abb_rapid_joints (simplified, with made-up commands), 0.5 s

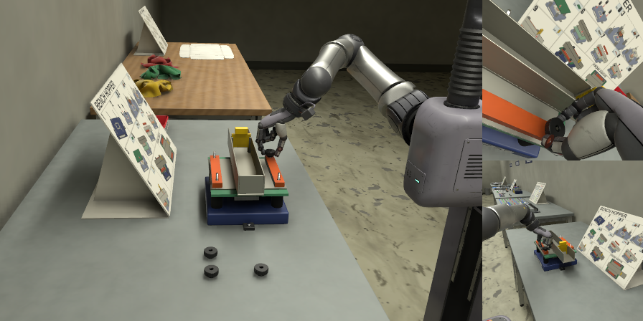R joints 148 63 48 137 -102 -80 91, 411 -174 111, -2 2 -100, 93 -37 -3, 11, tips 14 24 104, 13 56 105, 6 37 53, -8 36 47. Torso joints 635. Base. Camera 617 876 522, -12 -92 -38, -99 11 4
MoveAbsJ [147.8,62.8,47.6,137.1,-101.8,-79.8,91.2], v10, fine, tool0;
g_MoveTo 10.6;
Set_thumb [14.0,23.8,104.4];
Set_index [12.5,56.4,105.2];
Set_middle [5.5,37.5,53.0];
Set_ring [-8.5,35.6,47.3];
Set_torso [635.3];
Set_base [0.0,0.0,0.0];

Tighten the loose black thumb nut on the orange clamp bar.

MoveAbsJ [143.5,34.5,44.9,118.1,-73.8,-97.6,148.9], v300, fine, tool0;
g_MoveTo 0.0;
Set_thumb [15.8,45.7,96.0];
Set_index [16.2,34.6,97.6];
Set_middle [5.5,37.0,53.1];
Set_ring [-8.4,35.1,47.6];
Set_base [-0.2,0.0,0.0];
